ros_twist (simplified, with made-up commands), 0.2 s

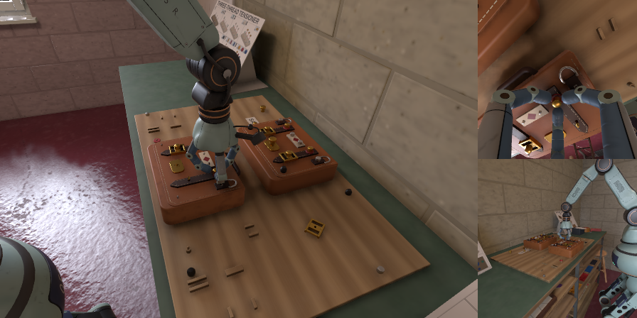R 426 -52 76, 0 0 -100, -100 -8 0, 21, tips 0 -19 132, 15 8 132, -16 10 132. Base. Camera 146 -437 503, 52 58 -63, 76 -65 3

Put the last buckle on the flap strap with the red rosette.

twist: {linear: {x: 0.000, y: 0.000, z: 0.000}, angular: {x: 0.00, y: 0.00, z: 0.00}}
gripper: {position: 0.023}
thumb: {thumb_x: 0.000, thumb_y: 0.006, thumb_z: 0.003}
index: {index_x: -0.007, index_y: 0.006, index_z: 0.004}
middle: {middle_x: 0.005, middle_y: -0.003, middle_z: 0.003}
cmd_vel: {linear: {x: 0.000, y: 0.000}, angular: {z: 0.00}}
